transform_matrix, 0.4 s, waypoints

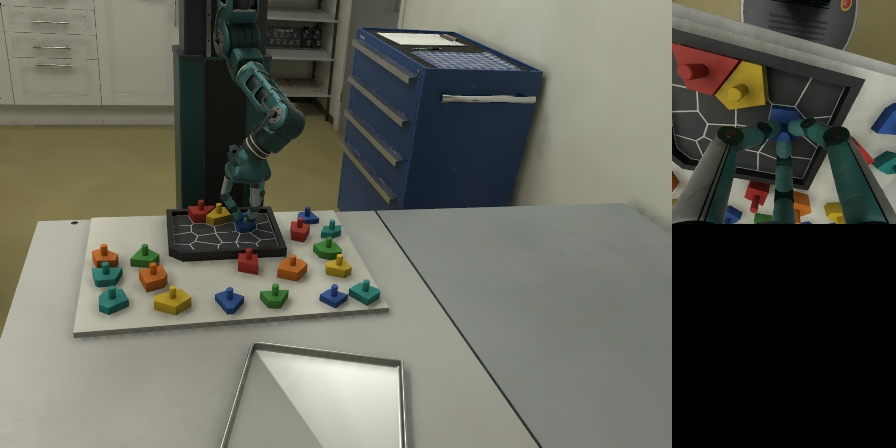R 256 -26 54, -1 -2 -100, 39 92 -2, 12, tips 0 -14 152, 13 7 152, -12 7 152. Base. Camera 1451 -353 691, -81 37 -46, 37 92 10
matrix: -0.920 0.392 -0.007 0.256 0.392 0.920 -0.019 -0.026 -0.001 -0.021 -1.000 0.054; gripper: 0.012; thumb: 0.000 -0.014 0.152; index: 0.013 0.007 0.152; middle: -0.012 0.007 0.152
base: 0.000 0.000 0.000

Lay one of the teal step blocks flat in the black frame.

matrix: -0.919 0.394 -0.005 0.257 0.394 0.919 -0.015 -0.025 -0.001 -0.016 -1.000 0.061; gripper: 0.017; thumb: 0.000 -0.018 0.152; index: 0.015 0.009 0.152; middle: -0.015 0.009 0.152
base: 0.001 0.000 0.000
